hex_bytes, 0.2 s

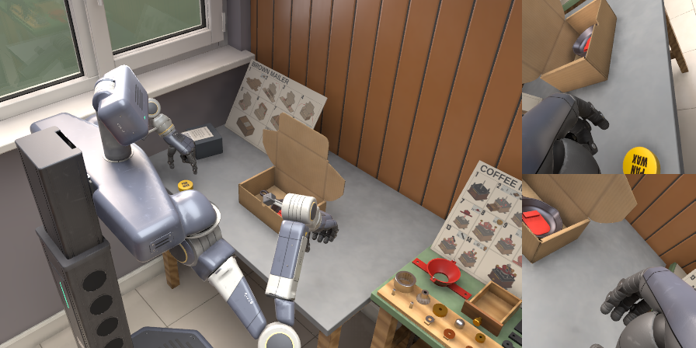R 145 993 990, 0 100 0, 56 0 83, 35, tips 15 22 124, 21 71 126, 4 72 126, -13 72 122, -27 75 109. L -261 1084 1436, 0 100 0, -94 0 35, 50, tips 15 -3 125, 15 -91 126, 7 -43 74, -10 -40 66, -21 -39 59. Base. Camera 1175, 0 61 79, 100 -1 0

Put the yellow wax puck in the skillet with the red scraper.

800800800800800800A448008008008008008008008008008008008008008008007F87FD9AE8008008007A2800800800800800800800800800800800800800800800800800800
